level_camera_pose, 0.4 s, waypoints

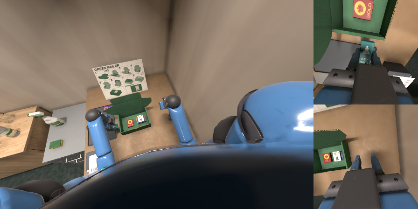R 52 656 368, -14 90 42, 95 0 31, 32. L -332 756 239, 8 100 3, 29 0 -96, 35. Base. Camera 869, 0 87 49, 100 0 0
R513664342486590542595500531032 L417689310508600503529500404035 B500500500

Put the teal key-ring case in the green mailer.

L441689324508600502531500405024
